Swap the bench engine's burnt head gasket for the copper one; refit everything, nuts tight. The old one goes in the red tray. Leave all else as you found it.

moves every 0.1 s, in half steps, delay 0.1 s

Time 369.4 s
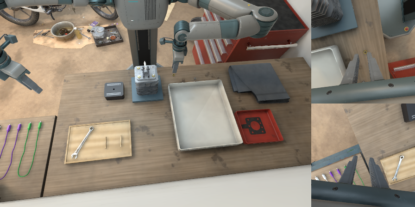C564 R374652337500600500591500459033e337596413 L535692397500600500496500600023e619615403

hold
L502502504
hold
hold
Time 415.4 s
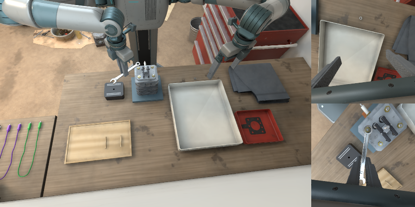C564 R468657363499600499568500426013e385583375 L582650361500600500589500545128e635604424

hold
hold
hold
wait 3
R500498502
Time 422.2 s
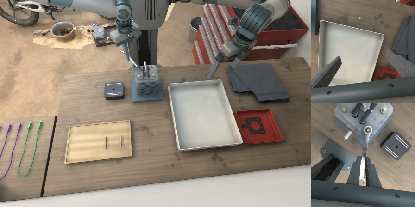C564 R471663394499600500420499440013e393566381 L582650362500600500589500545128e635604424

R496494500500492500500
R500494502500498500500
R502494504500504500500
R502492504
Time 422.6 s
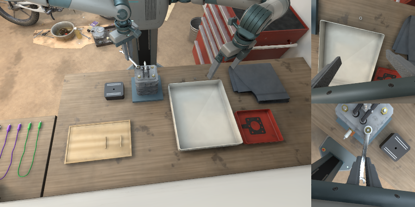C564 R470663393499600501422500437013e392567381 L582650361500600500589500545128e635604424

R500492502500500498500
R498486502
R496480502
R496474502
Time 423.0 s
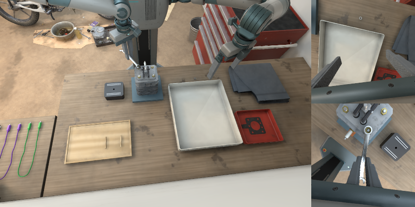C564 R471662393499600501422500438013e392566382 L582650361500600500589500545128e635604424

R498470500500496500500
R499452492500482500500
R500436480500460500500e487492511
R502434454500428500500e488510499
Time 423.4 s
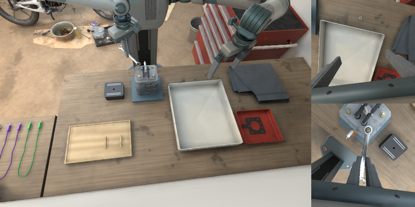C564 R471656393499600501425500434013e390565383 L582650361500600500589500545128e635604424

R505444429500402500500e491532483
R509464403500384500500e499556466
R509480387500376500500e507566457
R511492381498374500500e512580451
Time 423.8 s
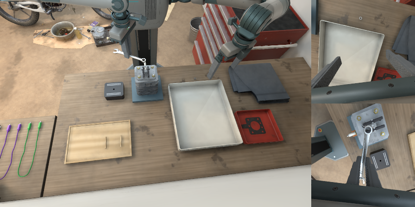C564 R472647381499600501469501405013e388568382 L582650362500600500589500545128e635604424

R511498381498376500500
R511502383498376500500
R509504385498378500500
R510514391498380500500
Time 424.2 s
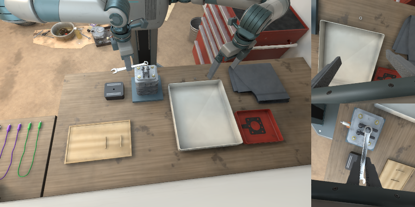C564 R474647361499600500537501407013e390580374 L582650361500600500589500545128e635604424

R507536407498386500500e524562468
R507556429498400500500e518560473
R503562456498428500500
R502554478498458500500
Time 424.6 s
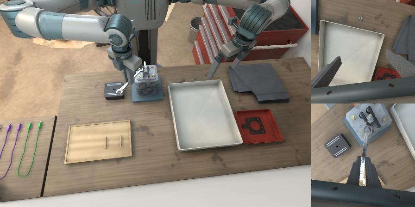C564 R475651347499600500580501441013e394590369 L582650361500600500589500545128e635604424

R500534494
R500516500498492498500
hold
hold
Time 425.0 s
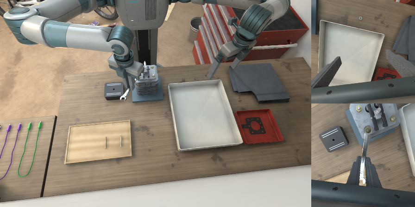C564 R476659344499600499590500457013e394595367 L582650361500600500589500545128e635604424

hold
R498504502
R498510502502500500500
R496514502
R498512502
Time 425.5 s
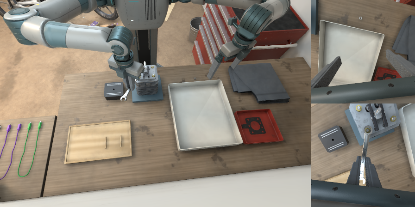C564 R476659344500600499590500457013e394596367 L582650361500600500589500545128e635604424

hold
R498502502
hold
hold
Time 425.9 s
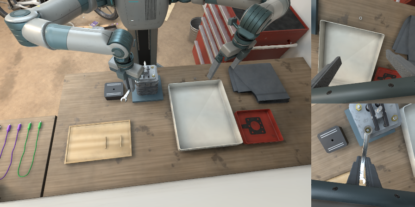C564 R476661344500600500590500457013e394597367 L582650361500600500589500545128e635604424

R496500502
R498502502
R500502502498498500500
R502500502498496500500
R500500502
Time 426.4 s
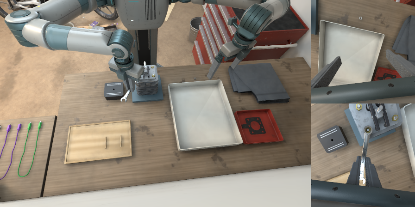C564 R476662344500600499590500457013e394597367 L582650361500600500589500545128e635604424

R496500504500500500500
R492500505500506500500
R490500503500508500500
R494500502
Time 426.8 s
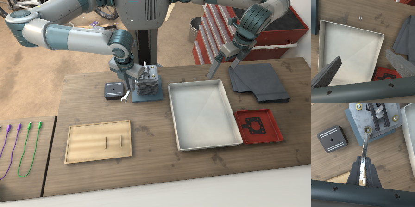C564 R476662344500600499590500457013e394598367 L582650361500600500589500545128e635604424

R498500502500502500500
R502500502500496500500
R502500502500494500500
R500500502
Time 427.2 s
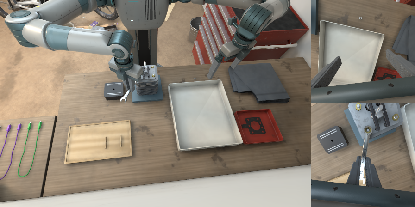C564 R476663344499600499590500456013e394598367 L582650361500600500589500545128e635604424

R498500502
R496502502500500500500
hold
hold
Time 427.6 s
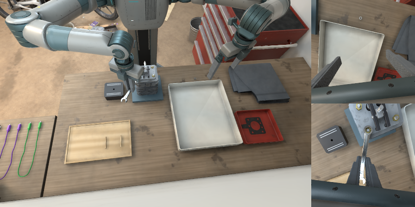C564 R476663344500600499590500457013e394598367 L582650361500600500589500545128e635604424

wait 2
R498498502
R496498504500504500500
R483498511500524500500
R469498520500546500500
R460498531500564498500e461490517
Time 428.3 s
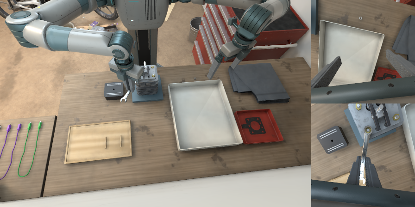C564 R475663345499600499589500454013e393598367 L582650361500600500589500545128e635604424

R459498537500572500500e459486519
R461498543500574500500e463486519
R465496545502574502500e469488516
R472498548502574502500e473484516
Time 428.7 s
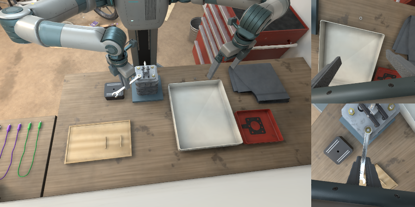C564 R469663350500600499565499424013e386596370 L582650361500600500589500545128e635604424

R476498552502574500500
R480498556502574500500
R486498557502576500500
R492498559502576500500
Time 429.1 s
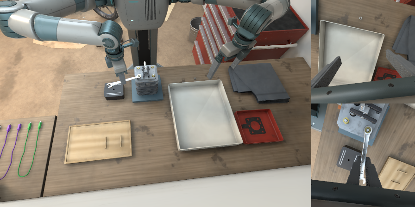C564 R465663356499600499534499406013e382593373 L582650361500600500589500545128e635604424

R499498560502576500500
R505498560502576498500e501476508
R509498560504576498500
R517498559504578498500
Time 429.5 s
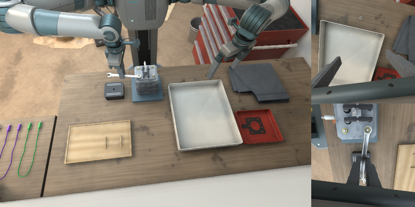C564 R464663365498600499488498401013e381590375 L582650361500600500589500545128e635604424

R522498558504578498500
R528498556504578498500
R532498552502574498500
R525498538504556498500
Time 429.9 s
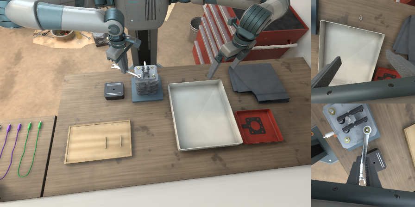C564 R467663373499600499449498414013e384585375 L582650361500600500589500545128e635604424

hold
R509498515504516498500
hold
hold
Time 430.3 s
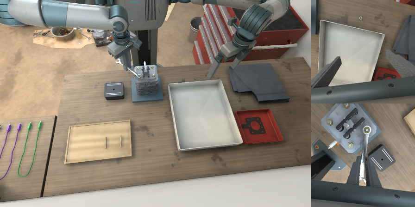C564 R469663377498600500431499427013e386583375 L582650361500600500589500545128e635604424

hold
R498498502502492498500
R494498496502480498500
R492498495502478498500
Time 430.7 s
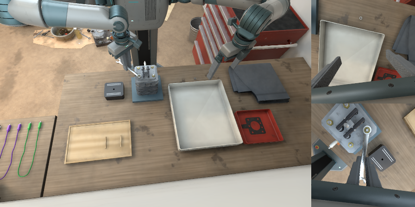C564 R469663377499600500432499427013e387583375 L582650361500600500589500545128e635604424

R492496495e492506501
R494496496502488500500
R496494498
R498494502500498500500
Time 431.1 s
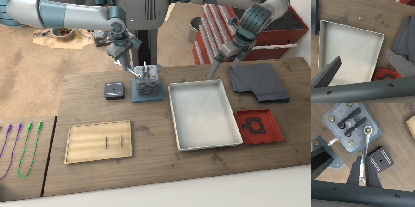C564 R468663376499600501439500421013e385584375 L582650361500600500589500545128e635604424

R500494504500504500500
R500492504
R498490502500500500500
R498486502
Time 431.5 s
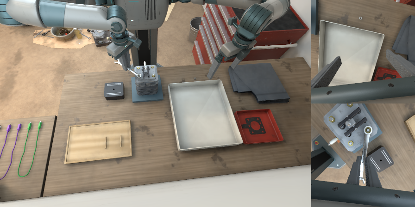C564 R469662376499600501438500422013e385583375 L582650362500600500589500545128e635604424

R498480502
R498472502
R500464502
R509442509
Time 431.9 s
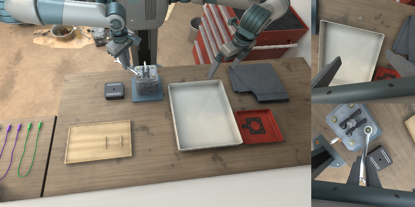C564 R468660376499600501438500421013e385582376 L582650361500600500589500545128e635604424

R522426524498498500500
R552432552498494500500e555444506
R578458578500492500500e586446495
R582504582500492500500
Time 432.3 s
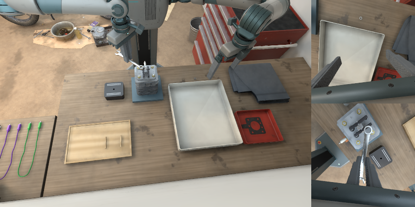C564 R473649380499600500440500420013e388576377 L582650361500600500589500545128e635604424

R569540567
R541560541
R516560521502498498500
R503542508
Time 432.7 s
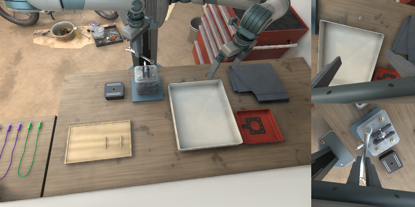C564 R484655390499600500442499419013e402572374 L583650361500600500589500545128e635604424

hold
hold
hold
hold
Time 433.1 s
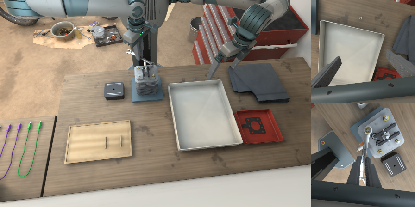C564 R484659391500600501442500418013e403575373 L582650361500600500589500545128e635604424

hold
R498504502
R498510502498500498500
R498514502
R498512502
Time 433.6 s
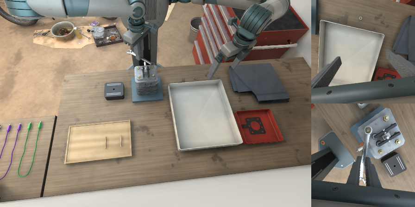C564 R484660391500600500442500418013e404576372 L582650361500600500589500545128e635604424

R498508502
hold
hold
hold
